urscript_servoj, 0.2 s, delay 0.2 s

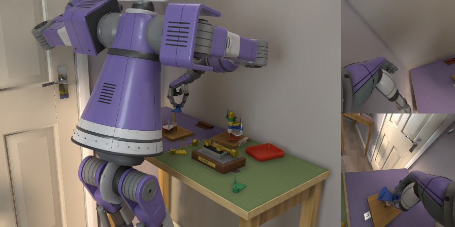R joints 91 16 -97 84 107 -52 -52, 400 96 945, -1 0 -100, -33 94 0, 13, tips 15 31 124, 25 58 126, 7 60 125, -10 41 61. L joints 35 79 6 114 75 -85 23, 423 400 1178, 0 0 -100, -100 0 0, 96, tips 15 12 123, 21 -106 124, 4 -106 125, -13 -107 122. Torso joints 507. Base. Camera -917 -731 1420, 79 52 -32, 55 -83 1
servoj([1.5950, 0.2839, -1.6944, 1.4746, 1.8741, -0.9042, -0.9057]) # right
rq_move(220) # right
set_thumb([0.015, 0.031, 0.124]) # right
set_index([0.025, 0.058, 0.126]) # right
set_middle([0.007, 0.060, 0.125]) # right
set_ring([-0.010, 0.041, 0.061]) # right
servoj([0.6141, 1.3743, 0.1037, 1.9967, 1.3170, -1.4768, 0.3986]) # left
rq_move(0) # left
set_thumb([0.015, 0.012, 0.123]) # left
set_index([0.021, -0.106, 0.124]) # left
set_middle([0.004, -0.106, 0.125]) # left
set_ring([-0.013, -0.107, 0.122]) # left
set_torso([0.507])
set_base([0.000, 0.000, 0.0000])

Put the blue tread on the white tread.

servoj([1.5875, 0.2186, -1.6822, 1.4101, 1.8697, -0.9196, -0.9242]) # right
rq_move(255) # right
set_thumb([0.016, 0.037, 0.123]) # right
set_index([0.024, 0.054, 0.124]) # right
set_middle([0.007, 0.059, 0.125]) # right
set_ring([-0.010, 0.041, 0.060]) # right
servoj([0.6117, 1.3727, 0.1055, 1.9960, 1.3172, -1.4763, 0.3978]) # left
set_base([0.000, 0.000, -0.0001])
